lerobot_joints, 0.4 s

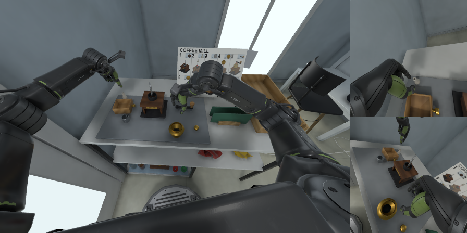R joints 61 39 -51 121 -123 89 -134, 450 -89 177, -7 10 -99, 92 39 -2, 30, tips 15 15 124, 15 77 125, 6 43 73, -10 40 65, -21 39 59. L joints 87 26 -85 56 -120 62 -120, 714 200 153, 5 -16 -99, -94 -35 0, 11, tips 16 -27 124, 16 -63 124, 6 -44 73, -10 -40 65, -21 -39 59. Torso joints 357. Base. Camera 98 -14 559, 61 -11 -78, -18 -98 0
{"right_j1.pos": 60.8, "right_j2.pos": 38.5, "right_j3.pos": -51.0, "right_j4.pos": 121.1, "right_j5.pos": -123.1, "right_j6.pos": 88.6, "right_j7.pos": -133.8, "right_grip.pos": 31, "right_thumb_x.pos": 15.2, "right_thumb_y.pos": 15.4, "right_thumb_z.pos": 124.4, "right_index_x.pos": 15.4, "right_index_y.pos": 76.7, "right_index_z.pos": 125.0, "right_middle_x.pos": 6.0, "right_middle_y.pos": 43.2, "right_middle_z.pos": 73.1, "right_ring_x.pos": -9.7, "right_ring_y.pos": 40.2, "right_ring_z.pos": 65.1, "right_little_x.pos": -21.5, "right_little_y.pos": 38.8, "right_little_z.pos": 59.3, "left_j1.pos": 86.8, "left_j2.pos": 25.7, "left_j3.pos": -85.2, "left_j4.pos": 56.0, "left_j5.pos": -119.6, "left_j6.pos": 62.0, "left_j7.pos": -120.1, "left_grip.pos": 12, "left_thumb_x.pos": 15.5, "left_thumb_y.pos": -26.9, "left_thumb_z.pos": 123.7, "left_index_x.pos": 15.7, "left_index_y.pos": -62.8, "left_index_z.pos": 124.4, "left_middle_x.pos": 6.4, "left_middle_y.pos": -43.6, "left_middle_z.pos": 73.2, "left_ring_x.pos": -9.7, "left_ring_y.pos": -40.2, "left_ring_z.pos": 65.1, "left_little_x.pos": -20.9, "left_little_y.pos": -39.4, "left_little_z.pos": 58.8, "t1.pos": 356.8, "forward.pos": 0.0, "left.pos": 0.0, "turn_left.pos": 0.0}

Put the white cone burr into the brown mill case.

{"right_j1.pos": 58.2, "right_j2.pos": 25.9, "right_j3.pos": -57.2, "right_j4.pos": 111.3, "right_j5.pos": -129.5, "right_j6.pos": 81.2, "right_j7.pos": -138.8, "right_grip.pos": 37, "right_thumb_x.pos": 15.2, "right_thumb_y.pos": 11.7, "right_thumb_z.pos": 124.5, "right_index_x.pos": 15.1, "right_index_y.pos": 81.1, "right_index_z.pos": 125.1, "right_middle_x.pos": 5.9, "right_middle_y.pos": 43.2, "right_middle_z.pos": 73.7, "right_ring_x.pos": -9.7, "right_ring_y.pos": 40.3, "right_ring_z.pos": 65.8, "right_little_x.pos": -21.3, "right_little_y.pos": 38.4, "right_little_z.pos": 59.6, "left_j1.pos": 82.3, "left_j2.pos": 19.4, "left_j3.pos": -84.4, "left_j4.pos": 38.2, "left_j5.pos": -118.6, "left_j6.pos": 53.0, "left_j7.pos": -124.6, "left_grip.pos": 18, "left_thumb_x.pos": 14.6, "left_thumb_y.pos": -24.3, "left_thumb_z.pos": 124.9, "left_index_x.pos": 14.6, "left_index_y.pos": -69.4, "left_index_z.pos": 125.7, "left_middle_x.pos": 6.6, "left_middle_y.pos": -43.6, "left_middle_z.pos": 74.5, "left_ring_x.pos": -9.7, "left_ring_y.pos": -39.9, "left_ring_z.pos": 66.4, "left_little_x.pos": -21.0, "left_little_y.pos": -39.4, "left_little_z.pos": 60.1, "t1.pos": 357.5, "forward.pos": -0.1, "left.pos": 0.0, "turn_left.pos": 0.0}
